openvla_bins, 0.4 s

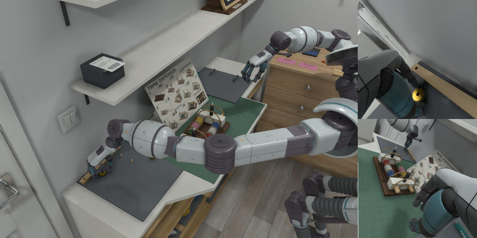R 407 -221 1577, -16 80 57, -93 7 -35, 28, tips 21 34 153, 30 82 155, 6 82 154. L -354 246 1300, 1 78 63, 81 -38 46, 23, tips 21 -28 153, 22 -88 155, 9 -54 93. Base. Camera 1034, -1 -78 -63

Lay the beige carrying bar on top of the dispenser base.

128 128 128 128 128 128 61 128 128 128 128 128 128 128 128 128 128 128 128 128 128 128 16 128 118 128 129 135 128 128 128 128 128 128 128
